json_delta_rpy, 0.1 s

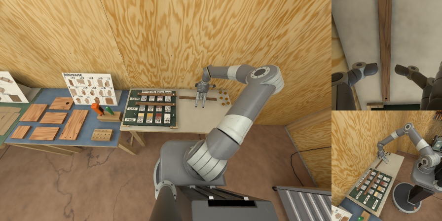R 649 -146 48, 0 0 -100, -99 11 0, 34, tips 0 -30 158, 30 123 158, 0 27 160, -30 125 156. Base. Camera 7 157 879, 50 1 -87, 1 -100 0

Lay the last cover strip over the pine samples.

{"arm": {"position": {"x": 0.5, "y": -0.3, "z": -5.9}, "rotation": {"roll": 0.0, "pitch": 0.0, "yaw": 0.3}}}
